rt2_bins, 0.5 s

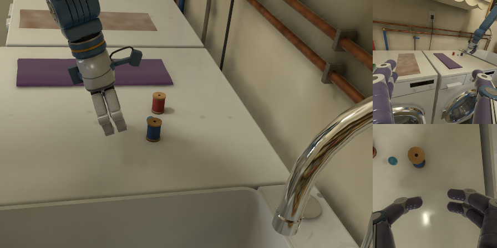R 515 -445 900, 13 -32 -94, -75 -65 12, 38, tips 0 -28 130, 12 27 130, -12 27 130. L 610 337 1040, 40 -92 -6, -92 -40 5, 126, tips 0 75 145, 12 -74 147, -12 -74 147. Camera -51 -865 1371, 75 37 -54, 51 -85 12

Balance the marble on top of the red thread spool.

0 152 127 136 143 102 155 205 128 133 128 128 122 128 128 122 128 128 128 128 128 128 128 0 128 128 128 128 128 128 128 128 128
